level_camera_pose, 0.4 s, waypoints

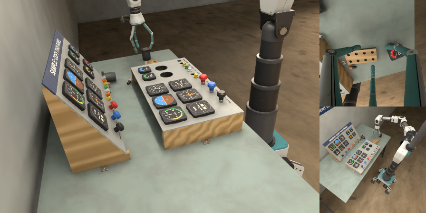R -147 483 1438, 4 100 3, 54 -4 84, 86, tips 0 -49 199, 43 24 199, -42 25 200. Base. Camera 1392, -4 53 85, 100 8 0
R463621609504600503554496584086t500500500i500500500m500500500 B500500500

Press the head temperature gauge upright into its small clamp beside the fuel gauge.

R468624633500600500538500593086
